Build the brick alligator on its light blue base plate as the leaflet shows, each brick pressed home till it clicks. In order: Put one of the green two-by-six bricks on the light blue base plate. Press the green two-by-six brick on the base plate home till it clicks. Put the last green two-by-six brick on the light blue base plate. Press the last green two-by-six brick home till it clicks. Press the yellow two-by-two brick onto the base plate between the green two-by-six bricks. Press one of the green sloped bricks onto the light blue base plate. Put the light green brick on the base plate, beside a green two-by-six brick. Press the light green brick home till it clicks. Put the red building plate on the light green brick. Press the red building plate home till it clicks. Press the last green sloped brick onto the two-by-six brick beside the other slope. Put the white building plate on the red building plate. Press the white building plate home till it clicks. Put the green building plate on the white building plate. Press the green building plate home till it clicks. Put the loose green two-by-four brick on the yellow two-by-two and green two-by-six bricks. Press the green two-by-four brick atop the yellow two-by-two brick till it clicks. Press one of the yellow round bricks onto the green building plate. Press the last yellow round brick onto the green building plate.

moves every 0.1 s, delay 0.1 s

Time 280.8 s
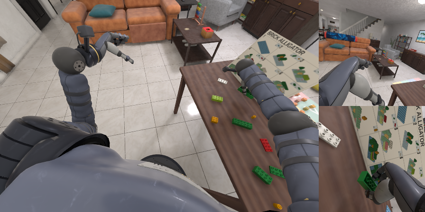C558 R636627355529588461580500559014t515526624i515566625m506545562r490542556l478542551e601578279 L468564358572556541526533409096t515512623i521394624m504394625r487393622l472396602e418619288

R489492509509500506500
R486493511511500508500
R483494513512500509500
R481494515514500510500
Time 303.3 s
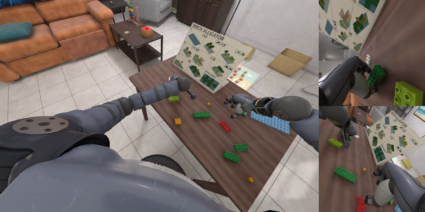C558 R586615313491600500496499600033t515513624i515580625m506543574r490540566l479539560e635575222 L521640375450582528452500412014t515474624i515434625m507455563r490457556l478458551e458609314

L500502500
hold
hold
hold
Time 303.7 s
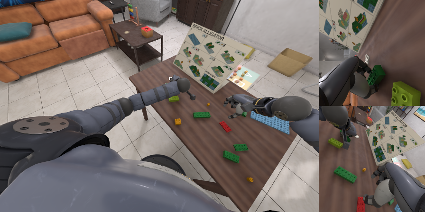C558 R586615313491600500496499600033t515513624i515580625m506543574r490540566l479539560e635575222 L521641375450582528452500412014t515474624i515434625m507455563r490457556l478458551e458609313

Lt501483495i503516495
Lt500499500i500501500
Lt500502500i500499500
Lt500503500i500498500
Lt500503500i500497500
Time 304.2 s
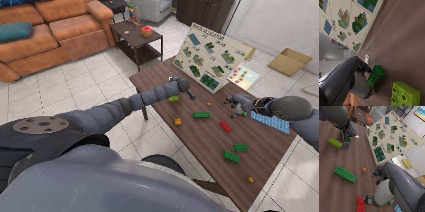C558 R586615313491600500496499600033t515513624i515580625m506543574r490540566l479539560e635575222 L521641375450582528452500412018t515477624i515432625m507455563r490457556l478458551e458609313

Lt500507500i500492500m500501503r500501502l500501501
Lt500510500i500489500m500501506r500503503l501503503
Lt500508500r500501505l501503505
Lt500504500m500500506r500501504
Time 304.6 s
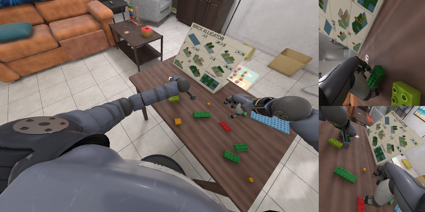C558 R586615313491600500496499600033t515513624i515580625m506543574r490540566l479539560e635575222 L521641375450582528452500412030t515485624i515423626m507456567r490459558l478460553e458609313

Lm500500506l500500505
Lr500500502
Lr500500502
Lr500500502l500500502
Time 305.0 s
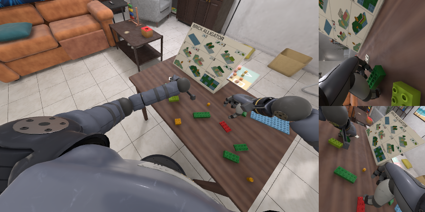C558 R586615313491600500496499600033t515513624i515580625m506543574r490540566l479539560e635575222 L521641375450582528452500412034t515487624i515420625m506456574r490459563l478461559e458609313

Lr500500502
Lr500500502
Lr500500502l501500500
hold
Lr500501501
L500496500
L500490500
L500481500
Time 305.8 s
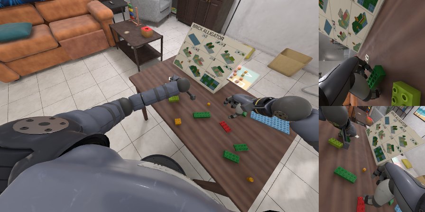C558 R586615313491600500496499600033t515513624i515580625m506543574r490540566l479539560e635575222 L521641375450582528452500412034t515487624i515420625m506456574r490460566l479461559e458609314

L500470500
L500468500
L499476500
L500487500
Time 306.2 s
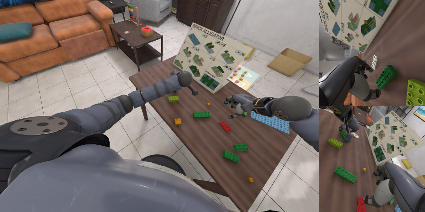C558 R586615313491600500496499600033t515513624i515580625m506543574r490540566l479539560e635575222 L522630375450582528452500412034t515487624i515420625m506456574r490460566l479461559e459606316

L500495500
hold
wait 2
Rt500498501i501504501m500500504
Rt500490501i503513501m499502520
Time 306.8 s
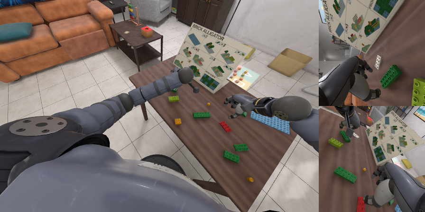C558 R586615313491600500496499600033t515513624i515580625m506543574r490540566l479539560e635575222 L521626375450582528452500412034t515487624i515420625m506456574r490460566l479461559e459605317

Rt500481501i505517501m498522542
Rt500479499i506520498m500555545
Rt500484497i506513498m501554529
Rt500492498i504508498m502541509
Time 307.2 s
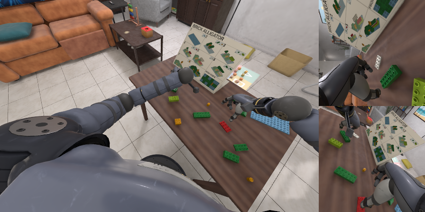C558 R586615313491600500496499600070t515496625i519598626m504564617r490540566l479539560e635575222 L521626375450582528452500412034t515487624i515420625m506456574r490460566l479461559e459605317

Rm501518500
hold
R500500501t500504501i500496501m500496499 L499499500
R499498506500501500500t500512501i500488501m500489499 L495495501
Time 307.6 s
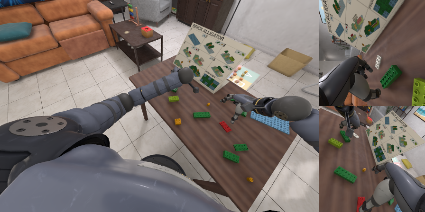C558 R586615313491600500496499600096t515488623i523606624m506606626r490540566l479539560e635575222 L521626375450582528452500412034t515487624i515420625m506456574r490460566l479461559e459605317

R499496513500502500500t500516501i500488501m500488500 L488490502500499500500
R496496525500503500500t500513500i500489500m500487500 L474487504500498500500e480496506
R493497536500505500500t500512500i500489500m500487500 L461486506500497500500
R488499544500507500500t500507500i500490500m500494500 L451487507500496500500
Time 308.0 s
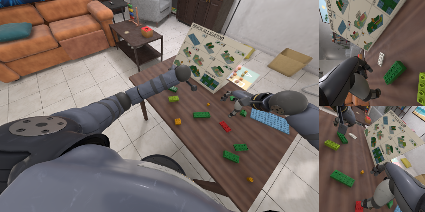C558 R585614320491600500498499600074t515503624i523592626m506592625r490540566l479539560e633577228 L516622376450582527453500412034t515487624i515420625m506456574r490460566l479461559e455604318

R484501546500508500500t500506500i500496500m500495500 L448489507500495500500
R480503545500508499500t500502500i500501500m500499500 L447491507500495500500
R477504544500508499500t500506500i500499500m500497500r500500499l500500499 L447492507500495500500
R473505542500508500500t500501500r500501500 L447493507499495501500e459492495
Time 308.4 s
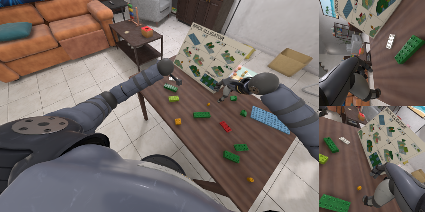C558 R579614339491600501510500600058t515511624i523585626m506584625r490540566l479539560e625582248 L494617379448582524459501409034t515487624i515420625m506456574r490460566l479461559e438603318

R470506540501509500500t500504500m500498500r500500499 L447493508499495501500
R466507537501509499500t500498500r500500501e466502539 L447493508500495500500
R463508534501509499500l500500501e463500537 L447494507500496500500
R461509530501509500500 L447494507500496500500
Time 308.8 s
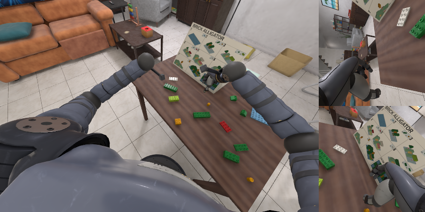C558 R566617357491600502522500597054t515514624i523583626m506582625r490540566l478539559e610584267 L470614382446582519466500406034t515487624i515420625m506456574r490460566l479461559e420600314

R459510527500509500500m500501500 L446494507500495500500
R457512523500508500500 L447495507500495500500
R455512520501508500500r500500499 L447495507500495500500
R455515516501508500500 L447495507500495500500
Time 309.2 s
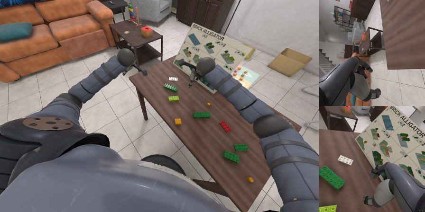C558 R548621369492600502535501594056t515512624i523583626m506582625r490540567l478539560e592586280 L447612385445582516472500404034t515487624i515420625m506456574r490460566l479461559e404594307

R455516512500507500500e458495518 L447495507500495501500
R458518508500506500500e465488517 L450496507500496501500
R464519505501505500500e470487514 L456496506500497500500
R476518502500504500500e478491508 L468497504500497500500
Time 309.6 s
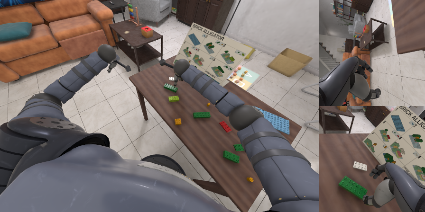C558 R526629375492600504546500589056t515512624i523583626m506583625r490540566l478539560e571582290 L421610388444582512479500402034t515487624i515420625m506456574r490460566l479461559e390583299

R489514500500502500500e489493505 L480498502
R497508500 L491499501
R500502500
hold
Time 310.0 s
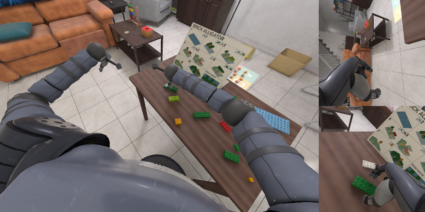C558 R521634375493600504548500588056t515512624i523583626m506583625r490540566l478539560e567580291 L413609389444582510482500402034t515487624i515420625m506456574r490460566l479461559e387581297

hold
R500505500t500505500i501496500m500495500
R500511500500501500500
R500512499t500505500i500495500m500495500
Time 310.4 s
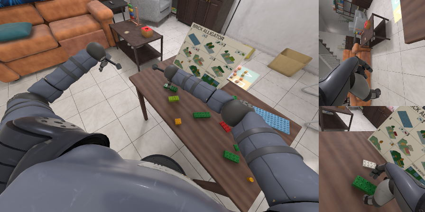C558 R521636375492600504548500588052t515514624i524581626m506580625r490540566l478539560e567581291 L413609389444582510481500402034t515487624i515420625m506456574r490460566l479461559e387581297

R500509499t500504500i500495500m500495500
R501506500t500504500i500495500m500495500
R500503500i500494500m500495500
Rt500504500i500494500m500495500
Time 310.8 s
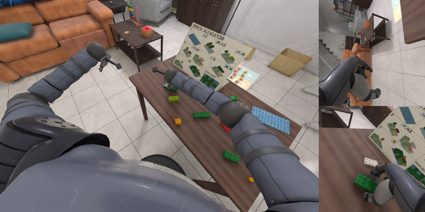C558 R521640375492600504549500587039t515519624i524574626m506573625r490540566l478539560e566583290 L413609389444582510481500402034t515487624i515420625m506456574r490460566l479461559e387581297

Rt500504500i500494500m500495500
Rt500504500i500494500m500495500
Rt500504500i500494500m500495500
Rt500504500i500494500m500495500
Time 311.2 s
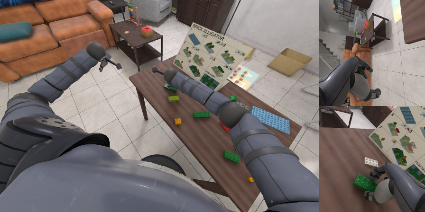C558 R521640375492600504549500587030t515523624i524567626m506568625r490540566l478539560e566583290 L413609389444582510481500402034t515487624i515420625m506456574r490460566l479461559e387581297

Rt500501500i500498500m500499500
Rt501513497i499494498m500495498r500500499l501500498
Rt502526492i498488495m500490495r500500497
Rt503534488i497484494m499486494l501500497
Rt503532488r500500497
R501499500t504532488i498483494m499485494r500500497l501500497
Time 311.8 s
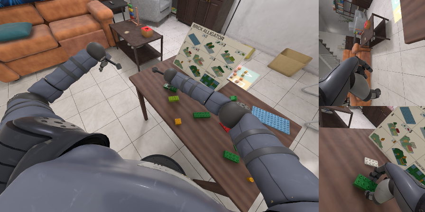C558 R521640375492600504549500587026t515525624i524565625m506566625r490540564l479539558e566583290 L413609389444582510481500402034t515487624i515420625m506456574r490460566l479461559e387581297

R502493500r500500497
R504486499501501501500r500500497l500500498e510489503
R512481498502502501500r500501497l500500498e520484503
R522478496503504502500e528487499
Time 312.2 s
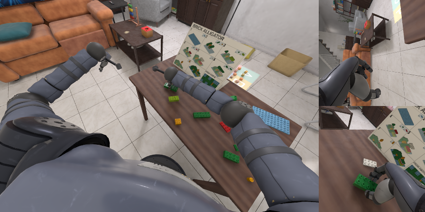C558 R523636375492600505549500587025t515525624i524565625m506566625r490540560l479539555e571579291 L413609389444582510481500402034t515487624i515420625m506456574r490460566l479461559e387581297

R532479493503506504500r500501498l500501498e537493493
R541480490504508504500e542497488
R548483488504509504500e544499484
R551485487504510504500r499501499l500501499e543499480
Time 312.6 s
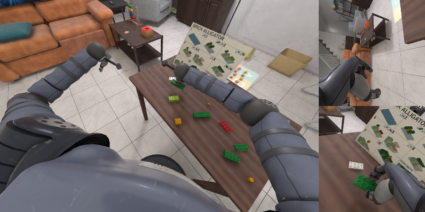C558 R538626372488599512558497581025t515525624i524565625m506566625r490541558l479540553e588577286 L413609389444582510481500402034t515487624i515420625m506456574r490460566l479461559e387581297

R551489485504512504500e538505477
R551492484503513504500
R552494483502513503500r500501499l500501499
R552494482502514502500
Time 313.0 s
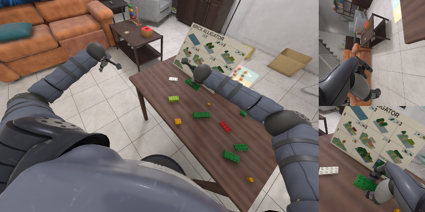C558 R560622366485597520572497569025t515525624i524565625m506566625r490541557l478541552e604579276 L413609389444582510481500402034t515487624i515420625m506456574r490460566l479461559e387581297

R551496481501515502500e527499477
R550497481500516502500e525497477
R550498481500516502500e522498477
R550500480499517502500e519498478
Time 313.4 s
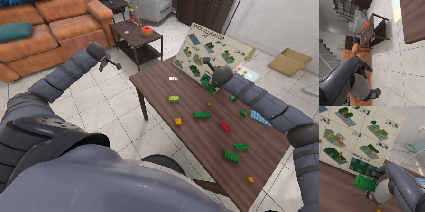C558 R583620358487596525586498551025t515525624i524565625m506566625r490542556l478542551e615578265 L413609389444582510481500402034t515487624i515420625m506456574r490460566l479461559e387581297

R549501479498518502500e516498480
R547501478498518501500e514498482
R546502479498519501500e513496484
R545502479497519501500e511493487
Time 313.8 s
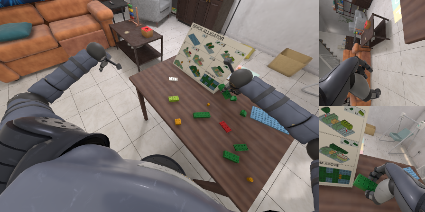C558 R604621348492596526597501526025t515525624i524565625m506566625r490542556l478542551e622577257 L413609389444582510481500402034t515487624i515420625m506456574r490460566l479461559e387581297

R543503480496518500500e509494489
R540504480496518500500e506497492
R538506480496519501500e505498493
R538506480496519501500
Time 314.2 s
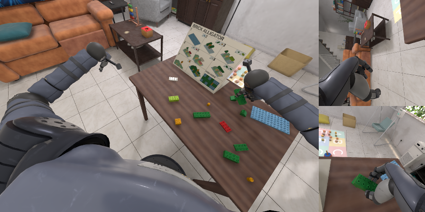C558 R621622341497597523600503501025t515525624i524565625m506566625r490542556l478542551e625576253 L413609389444582510481500402034t515487624i515420625m506456574r490460566l479461559e387581297

R537507480495518500500
R535508481495518500500
R533509482495517501500
R531510482495516501500
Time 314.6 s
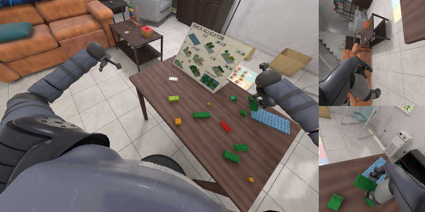C558 R637625332502598517596503473025t515525624i524565625m506566625r490542556l478542551e626576251 L413609389444582510481500402034t515487624i515420625m506456574r490460566l479461559e387581297

R527511484496515500500
R522511487496512500500
R517512490497509500500
R513513492498507500500e498500503
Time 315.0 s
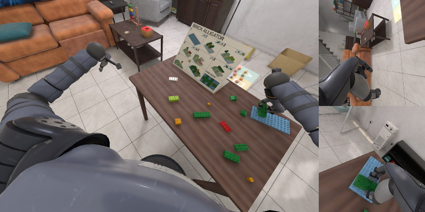C558 R651630324504600509587502451025t515525624i524565625m506566625r490542556l478542551e625577252 L413609389444582510481500402034t515487624i515420625m506456574r490460566l479461559e387581297

R508513495499505500500
R505510497499503500500
R502506498
hold
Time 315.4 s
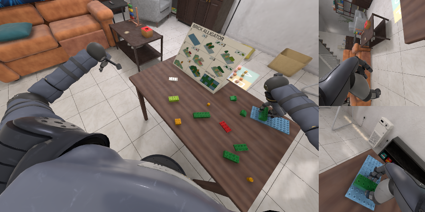C558 R654635322504600507584501445025t515525624i524565625m506566625r490542556l478542551e624578253 L413610389444582510481500402034t515487624i515420625m506456574r490460566l479461559e387581297

R500500500 L500500500
hold
hold
R500501501500500499500
R500502501
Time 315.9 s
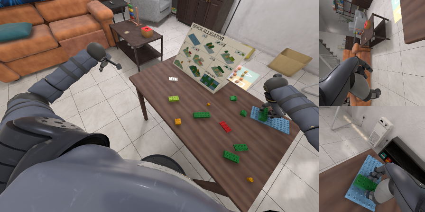C558 R654636322504600507584500445025t515525624i524565625m506566625r490542556l478542551e624578253 L413610389444582510481500402034t515487624i515420625m506456574r490460566l479461559e387581297

R500503501
R500504500
R501503499
R501502499
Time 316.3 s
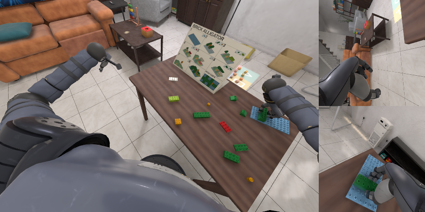C558 R654637322505600507584500445025t515525624i524565625m506566625r490542556l478542551e624579253 L413610389444582510481500402034t515487624i515420625m506456574r490460566l479461559e387581297

R500502500
R498502501
hold
hold
Rt503524492i498487496m500488495r500501500
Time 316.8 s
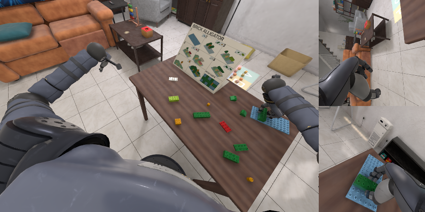C558 R654638322505600507584500445026t515525624i524566625m506566625r490543556l478542551e624579254 L413610389444582510481500402034t515487624i515420625m506456574r490460566l479461559e387581297

R500501500t501508498i499495499m500496499
R500500500500500500500t500499500i500501500m500501500r500499500
Rt500498500i500502500m500502500r500499500
Rt500498500i500503500m500503500
R500499500t500497500i500504500m500504500
R500491500t500490500i500512500m500512500r500500503l501498502
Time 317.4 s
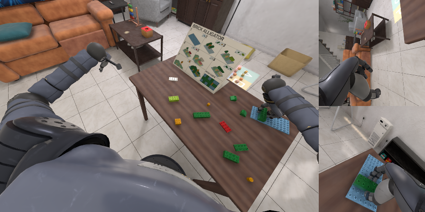C558 R654637322505600507584500445031t515522624i524568625m506569625r490542556l478542551e624579253 L413610389444582510481500402034t515487624i515420625m506456574r490460566l479461559e387581297

R501484499500500499500t500489500i500513500m500513500r500499503l500499503
R506484496498500496500r500499507l501498506
R511488492495499493500l500499503
R514494490494499492500t500499500l501498503
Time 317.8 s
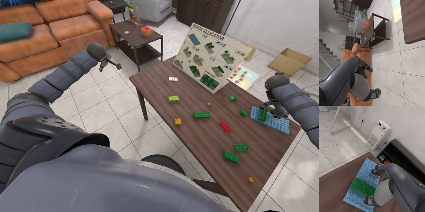C558 R656632321509599505584495445055t515511624i524581625m506582625r490541561l478540555e625577253 L413610389444582510481500402034t515487624i515420625m506456574r490460566l479461559e387581297

R514498490495499493500r500500502l501499503
R509499494497500495500r500500502
R502500498499500498500r500500502
hold
